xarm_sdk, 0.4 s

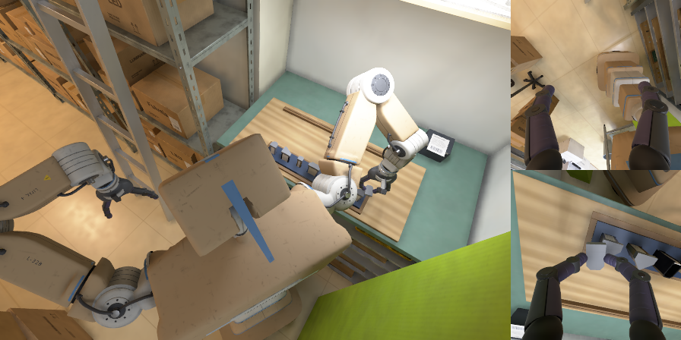R 43 -563 125, 0 -1 -100, 73 69 -1, 24, tips 0 -21 146, 0 20 146. L 318 258 255, 0 0 -100, 0 -100 0, 126, tips 0 75 146, 0 -74 147. Base. Camera -142 41 979, 47 -24 -85, -45 -89 0
right.set_servo_cartesian([43.1, -562.5, 125.3, -179.6, 0.4, 133.3])
right.set_gripper_position(162)
right.move_thumb(0.0, -21.0, 145.6)
right.move_index(0.0, 19.6, 145.9)
left.set_servo_cartesian([317.6, 258.2, 254.8, -179.9, 0.1, 0.1])
left.set_gripper_position(850)
left.move_thumb(0.0, 74.6, 146.0)
left.move_index(0.0, -74.0, 146.6)
base.move(0.0, 0.0, 0.0)

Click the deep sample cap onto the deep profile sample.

right.set_servo_cartesian([134.9, -512.4, 129.9, -179.9, 0.0, 122.6])
right.set_gripper_position(62)
right.move_thumb(0.0, -10.5, 141.9)
right.move_index(0.0, 5.0, 140.9)
left.set_servo_cartesian([317.8, 258.6, 254.7, -180.0, 0.1, 0.1])
